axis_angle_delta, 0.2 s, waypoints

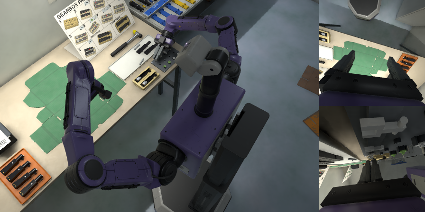R 499 -330 38, -6 86 -50, -100 -7 0, 7. L 427 189 309, 0 0 -100, 0 100 0, 94. Base. Camera -108 499 1260, 29 -41 -86, -82 -57 0

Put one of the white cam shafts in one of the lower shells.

right position: 0.0 0.0 0.0; rotation: 0.21 -0.97 -0.13 0.1; gripper: 0.4
left position: 0.0 0.0 0.0
base: 0.0 0.0 0.0
